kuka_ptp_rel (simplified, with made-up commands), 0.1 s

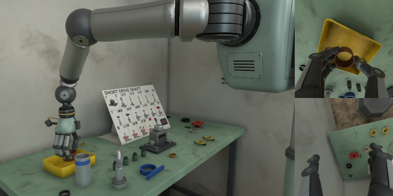R joints -16 120 3 101 -69 26 21, 435 -538 307, 0 0 -100, 0 100 0, 126, tips 0 -75 145, 23 74 147, 0 74 147, -23 74 147. L joints 91 40 -126 65 -57 15 -120, 604 399 63, -1 -1 -100, 51 -86 0, 44, tips 0 32 144, 23 -18 146, 0 -29 146, -23 -19 146. Torso joints 750. Base. Camera -249 747 423, 74 -66 -16, -66 -75 0

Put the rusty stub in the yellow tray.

L: PTP_REL {A1 -1.04, A2 -0.43, A3 -0.02, A4 -0.91, A5 0.77, A6 0.00, A7 -0.10}
L: GRIP(28.8)
